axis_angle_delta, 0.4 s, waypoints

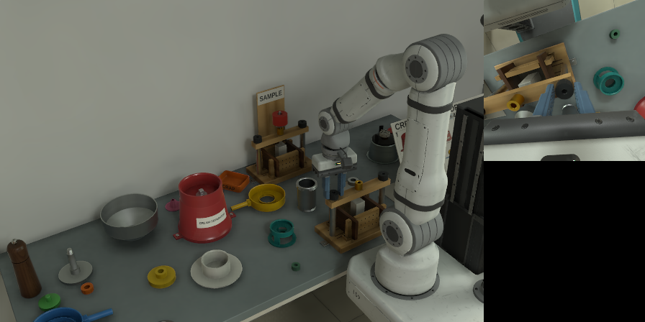R 86 -273 169, 0 0 -100, 99 -16 0, 31. Base. Camera 839 789 1065, -35 -78 -52, -89 45 -6

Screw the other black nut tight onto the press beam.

position: 0.0 0.0 0.0; rotation: 0.00 -0.01 1.00 1.3; gripper: 2.1
